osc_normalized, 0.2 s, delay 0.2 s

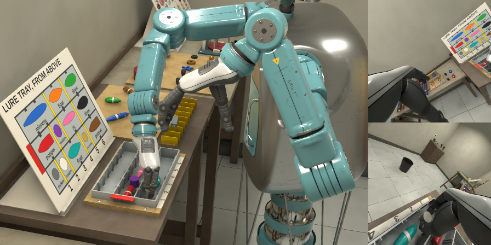R 404 147 28, 0 3 -100, -13 99 3, 15, tips 15 26 124, 15 68 125, 7 43 72. L 309 475 389, 0 0 -100, -100 0 0, 96, tips 15 12 123, 21 -106 124, 4 -106 125. Base. Camera 352 1483 900, -2 -89 -45, -100 -1 5

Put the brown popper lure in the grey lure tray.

[0.026, -0.172, 0.125, 0.013, 0.009, -0.021, 0.20, -0.001, -0.068, 0.000, 0.000, 0.069, 0.000, 0.000, 0.000, 0.000, 0.000, 0.000, 0.000, 0.000, 0.000, 0.000, -1.00, 0.000, 0.000, 0.000, 0.000, 0.000, 0.000, 0.000, 0.000, 0.000, 0.000, 0.000, 0.000]
